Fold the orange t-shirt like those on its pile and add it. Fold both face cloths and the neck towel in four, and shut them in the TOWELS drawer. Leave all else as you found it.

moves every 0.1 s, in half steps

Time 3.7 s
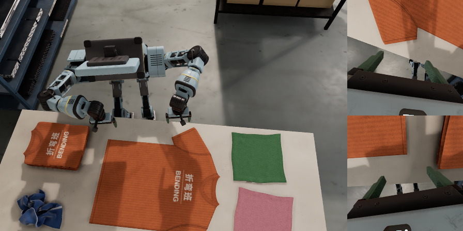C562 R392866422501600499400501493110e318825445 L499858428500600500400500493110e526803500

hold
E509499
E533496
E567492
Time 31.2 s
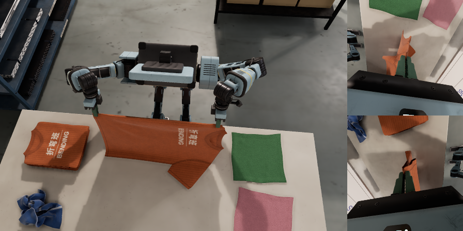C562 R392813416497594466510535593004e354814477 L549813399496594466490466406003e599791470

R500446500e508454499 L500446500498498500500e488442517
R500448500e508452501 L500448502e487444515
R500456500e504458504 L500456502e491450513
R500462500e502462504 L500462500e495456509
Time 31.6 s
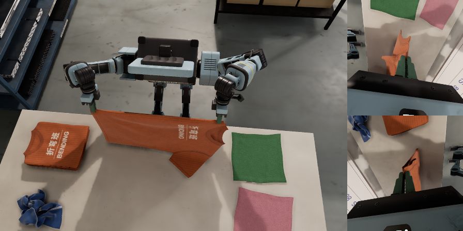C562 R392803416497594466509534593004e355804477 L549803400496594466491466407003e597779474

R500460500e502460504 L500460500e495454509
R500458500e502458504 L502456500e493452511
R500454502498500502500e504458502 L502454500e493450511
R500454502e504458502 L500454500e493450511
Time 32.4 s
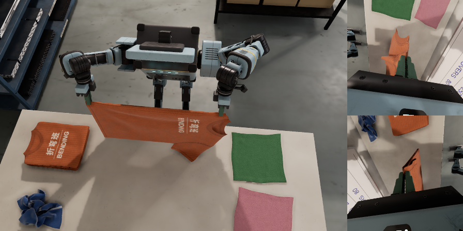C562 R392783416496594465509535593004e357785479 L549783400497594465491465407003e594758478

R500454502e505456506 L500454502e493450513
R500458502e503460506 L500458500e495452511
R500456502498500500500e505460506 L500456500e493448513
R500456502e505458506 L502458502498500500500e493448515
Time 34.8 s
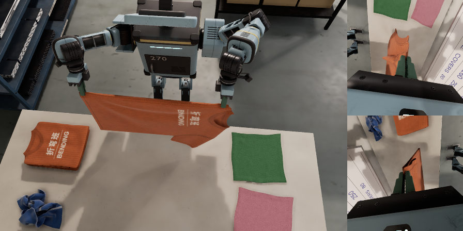C562 R392762415497594466509534594004e362761483 L549762399497594466491466406003e586727483

hold
hold
hold
hold
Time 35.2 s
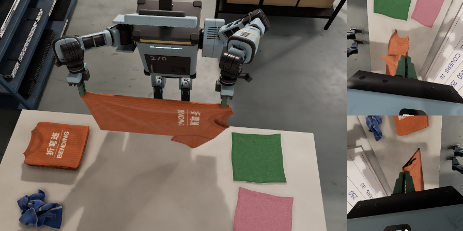C562 R392762415497594466509534594004e362761483 L549762399497594466491466406003e586727483

hold
hold
hold
hold
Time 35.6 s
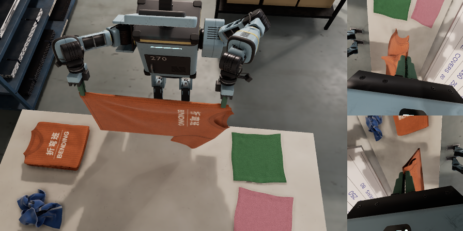C562 R392762415497594466509534594004e362761483 L549762399497594466491466406003e586727483

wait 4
R501498510 L501498510500500500500
R502500522502500500500e491494515 L502498522502500500500e517506508
R501500536e486488525 L505498536e531514513
R502500546504502500500e483486534 L506500546502500500500e537518515
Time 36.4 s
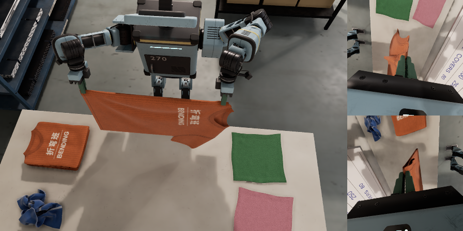C562 R392762419497594467509533594004e360760486 L549762403497594467491467406003e590728485

R505500554504502500500e482484540 L505500556504500500500e541522514
R507500560504500500500e480480546 L505498560504500500500e541524514
R506500562506500499500e482480548 L507500560506500499500e536520521
R506502562506500499500e482480548 L508504562506500499500
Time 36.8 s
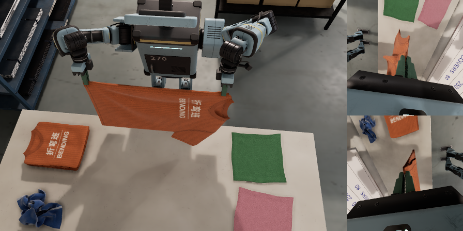C562 R394762431497595470510530595004e356756495 L551762415497595470490470405003e599732489

R506500562506500499500e484486544 L507500560504500500500
R506502562506500499500e485494537 L505500560504500500500e514500521
R505506558506500499500 L505506558506500499500e522512524
R505506556506500499500 L507508558506500499500e521512528
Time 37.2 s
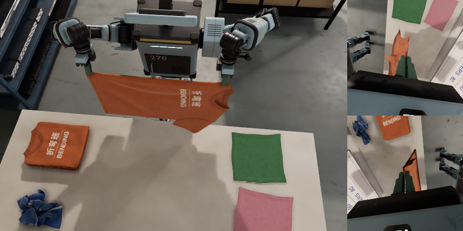C562 R395763445497596474510527596004e353755504 L552763428497596474490474404003e604734495

R505506560506500499500 L507506560506500499500e517506537
R506510566508500499500e487504533 L508510566508500499500e519508534
R504520568510500499500e485506537 L506520570510500497500e525516528
R506528564510500499500e485510536 L508528566510500497500
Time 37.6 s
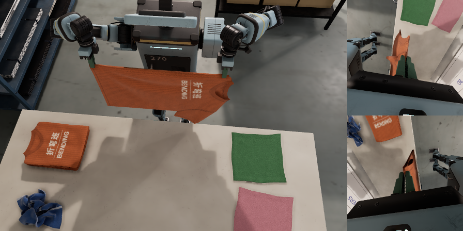C562 R397766458498598478510522597004e349757510 L553766442498598479490479403003e609737502

R505536552510502499500 L507536552510500499500
R504540540510500499500 L505540538510500499500
R502544522510500499500 L502542522508500499500
R501548508508500499500 L501548508508500499500
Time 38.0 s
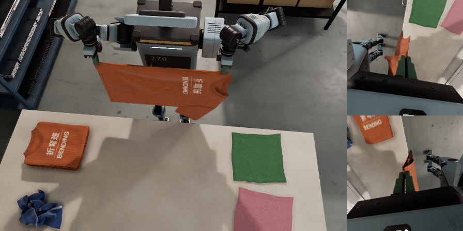C562 R398774467498599485510515598004e346761515 L554774451498599485490485402003e613742504

R500554500508500499500 L500556500508500499500
R500560498508500499500 L500562498508500499500
R498564498508500499500 L500564498508500499500
R500564498508500499500 L500562498508500499500
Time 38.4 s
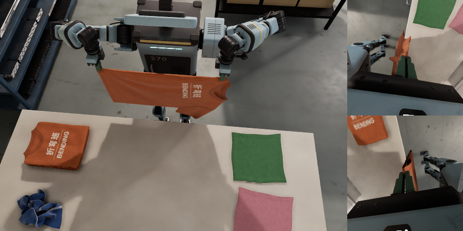C562 R398787467499600491510509599004e344767515 L554787450499600491490491401003e615745502

R500560498508500499500e492520505 L500558498506500499500
R499554494506500499500e495514507 L499554494506500499500
R499548486504500500500 L499548488
R498546478 L498546478504500500500e497510472
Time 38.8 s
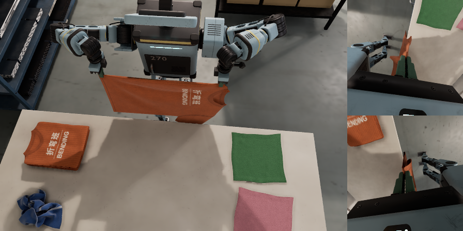C562 R397799465499600496511504599004e343771515 L554800449499600495490495401003e615747498

R495542470502500500500 L497542468504500500500
R495542462504500500500 L496542460
R496540454 L496540454502500500500
R495538448502500500500 L495538450502500500500
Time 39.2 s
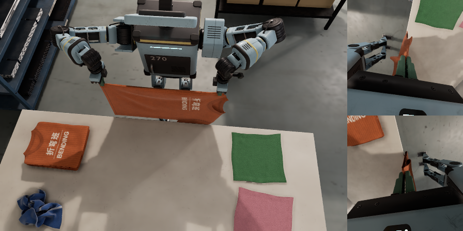C562 R397809457499600498510502599004e344773511 L553809441500600498490498401003e613747490

R493532450 L495532450502500500500
R494526454502500500500 L494526454
R497518464 L495518464
R498512476 L498512474500500500500
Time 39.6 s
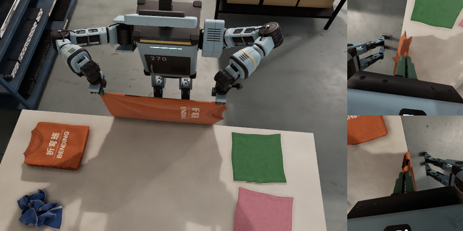C562 R395815447499600500510500599004e346773505 L552815431500600499490499401003e608746483

R499506488 L499506488
hold
hold
hold
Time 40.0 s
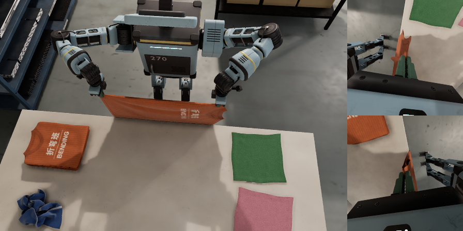C562 R395816446499600500510500599004e346773504 L552816429500600499490499401003e607746482

hold
R500508498502500500500e498510496 L502508498502500500500
R500524498504500500500e494546482 L502524498504500500500e493506491
R500544498504500500500e489580473 L500544498506500499500e491514487
